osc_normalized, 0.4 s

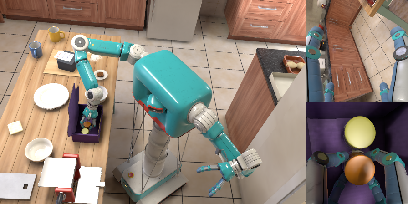R 424 -194 931, 38 16 -91, 11 -99 -13, 40, tips 0 -27 122, 26 0 123, 0 27 123, -28 0 123. L 232 507 1206, 83 -29 -47, -47 -82 -33, 126, tips 0 73 123, 73 0 123, 0 -73 123, -73 0 123. Base. Camera 830 718 2329, -46 -46 -76, -79 61 11

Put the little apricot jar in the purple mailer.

[0.000, 0.000, 0.000, 0.000, 0.000, 0.000, 0.28, 0.000, -0.071, 0.019, 0.098, 0.000, 0.028, -0.016, 0.108, 0.033, -0.108, 0.000, 0.033, 0.000, 0.000, 0.000, 0.000, 0.000, 0.000, -1.00, 0.000, 0.000, 0.000, 0.000, 0.000, 0.000, 0.000, 0.000, 0.000, 0.000, 0.000, 0.000, 0.000, 0.000, 0.000]
